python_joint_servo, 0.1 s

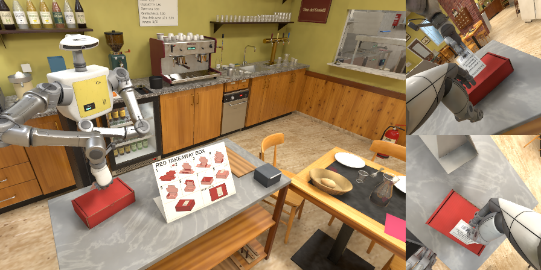R joints 68 70 -78 112 92 -78 64, 526 -304 976, -70 12 -71, 70 -11 -71, 0, tips 17 42 134, 25 54 135, 6 54 135, -11 52 132. L joints 47 -4 -88 112 -1 -108 87, 366 -223 935, 13 -4 -99, -93 33 -14, 64, tips 12 -11 134, 25 -91 136, 6 -91 136, -12 -92 131. Torso joints 795. Base. Camera 1375 -784 1723, -45 75 -49, 85 53 3
right.servo_j([1.188, 1.228, -1.363, 1.948, 1.614, -1.364, 1.110])
right.gripper.move(0.000)
right.move_thumb(0.017, 0.042, 0.134)
right.move_index(0.025, 0.054, 0.135)
right.move_middle(0.006, 0.054, 0.135)
right.move_ring(-0.011, 0.052, 0.132)
left.servo_j([0.822, -0.078, -1.542, 1.952, -0.010, -1.882, 1.513])
left.gripper.move(0.064)
left.move_thumb(0.012, -0.011, 0.134)
left.move_index(0.025, -0.091, 0.136)
left.move_middle(0.006, -0.091, 0.136)
left.move_ring(-0.012, -0.092, 0.131)
torso.move(0.795)
base.move(0.000, 0.000, 0.000)

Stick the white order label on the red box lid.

right.servo_j([1.181, 1.221, -1.365, 1.941, 1.606, -1.359, 1.109])
right.move_thumb(0.011, 0.057, 0.128)
right.move_index(0.023, 0.049, 0.133)
right.move_middle(0.005, 0.047, 0.131)
left.move_thumb(0.012, -0.010, 0.134)
